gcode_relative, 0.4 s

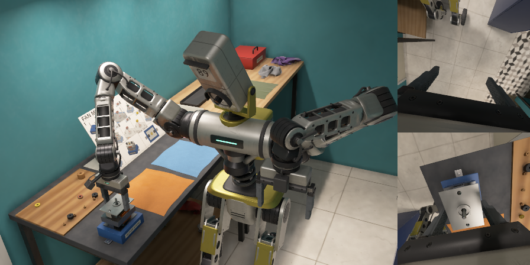R 316 -343 117, 0 0 -100, -1 -100 0, 78. L 364 270 335, 0 0 -100, 0 100 0, 110. Base. Camera 1119 473 970, -76 -44 -47, -46 88 -7

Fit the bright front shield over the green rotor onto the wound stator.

T1 G91 G1 X-0.1 Y-0.2 Z-3.0 A0.0 B0.0 C0.0 S69.9
